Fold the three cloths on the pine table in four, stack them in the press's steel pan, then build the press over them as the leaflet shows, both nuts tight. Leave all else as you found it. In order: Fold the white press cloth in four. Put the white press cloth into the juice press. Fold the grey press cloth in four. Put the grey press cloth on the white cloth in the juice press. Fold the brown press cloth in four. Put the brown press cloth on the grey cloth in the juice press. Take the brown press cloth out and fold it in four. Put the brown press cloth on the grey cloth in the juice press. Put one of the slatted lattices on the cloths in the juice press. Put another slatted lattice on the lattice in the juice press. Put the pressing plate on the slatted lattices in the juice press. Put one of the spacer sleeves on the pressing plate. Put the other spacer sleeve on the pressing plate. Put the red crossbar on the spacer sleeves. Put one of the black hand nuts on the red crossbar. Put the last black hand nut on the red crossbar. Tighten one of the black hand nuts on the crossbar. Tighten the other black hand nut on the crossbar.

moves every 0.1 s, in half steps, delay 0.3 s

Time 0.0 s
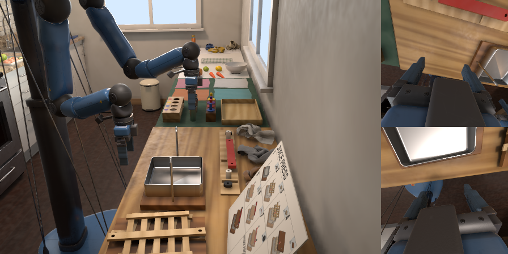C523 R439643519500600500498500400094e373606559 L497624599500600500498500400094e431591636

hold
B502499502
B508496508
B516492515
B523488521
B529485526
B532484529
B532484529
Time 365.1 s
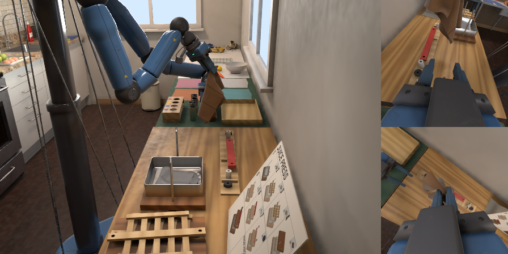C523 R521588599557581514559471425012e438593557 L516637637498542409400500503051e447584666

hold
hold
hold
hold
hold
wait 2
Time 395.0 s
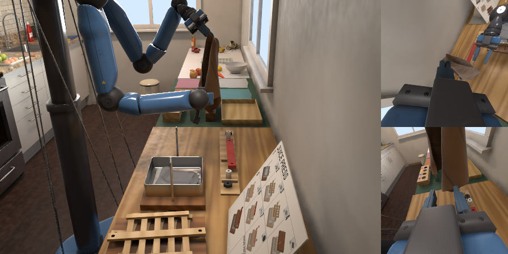C523 R510617602510530595599500490044e424596545 L520557626560556443423559477002e439589655

hold
hold
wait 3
R497490503500498500497
R494480506500496500493
R493472510500496500500
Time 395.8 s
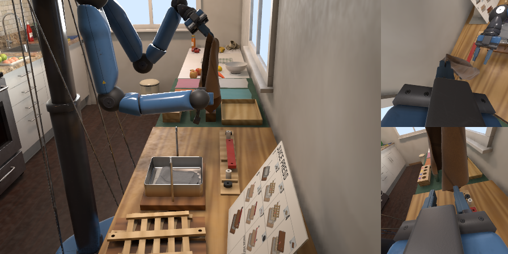C523 R510617602509530595600500491044e425596545 L520557626560556443423559477002e439589655

R491468511500494500487
R493468513500494500500
R494472514501492499495
R493478515501492499500
R493484515500492500500
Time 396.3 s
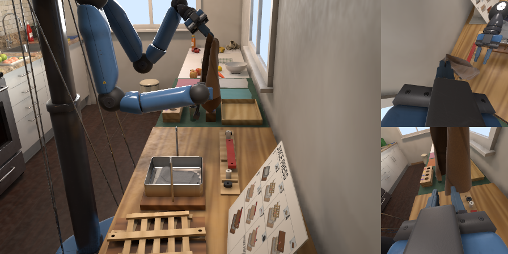C523 R508610604505530595600500495031e426596545 L520557626560556443423559477002e439589655

R495492515
R500498517501498501500
R498500518
R498500518
R500504520
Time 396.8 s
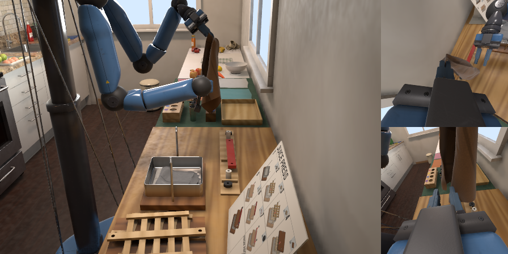C523 R507606608500530596600500500026e428596545 L520557626560556443423559477002e439589655

R500506520
R501508518
R500508517
R500506514
R500506508
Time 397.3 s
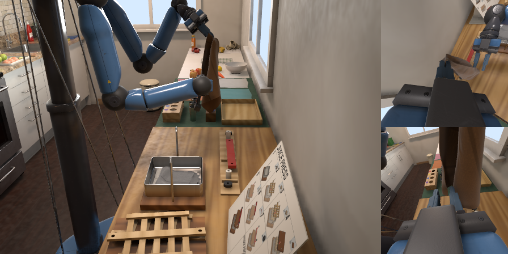C523 R507607614499529596600500501026e428596546 L520557626560556443423559477002e439589655

R499504504
hold
hold
hold
hold
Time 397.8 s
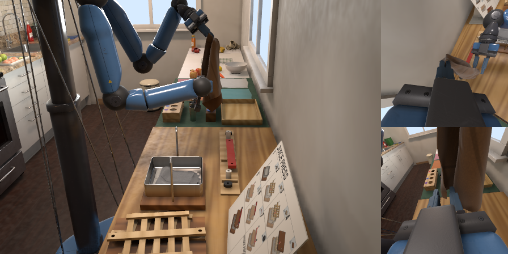C523 R507609617499529596600500501026e429596546 L520557626560556443423559477002e439589655

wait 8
R500500500500500500488
hold
hold
hold
hold
hold
R500498500500500500493
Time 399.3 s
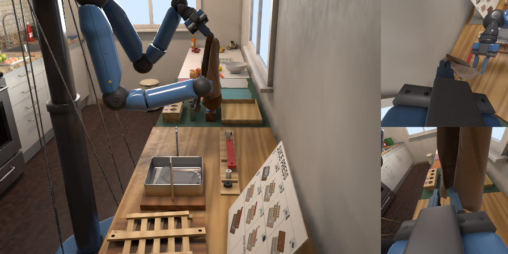C523 R507609617499529596600500501015e429596546 L520557626560556443423559477002e439589655

R500498500500500500493
R500500500500500500495
hold
hold
hold
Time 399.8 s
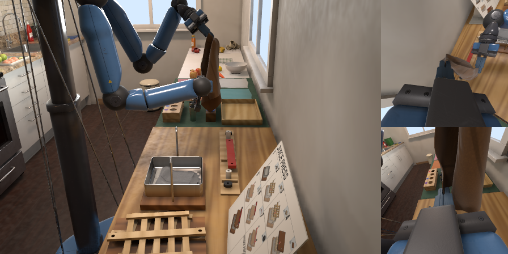C523 R507609617499529596600500501004e429596546 L520557626560556443423559477002e439589655

hold
hold
hold
hold
hold
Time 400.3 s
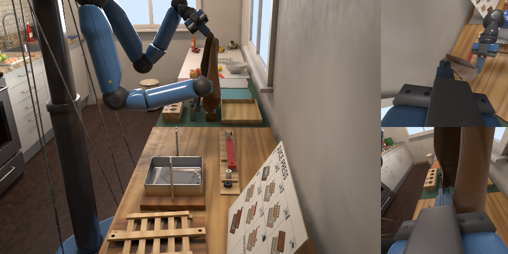C523 R507609617499529596600500501002e429596546 L520557626560556443423559477002e439589655

hold
hold
hold
hold
hold
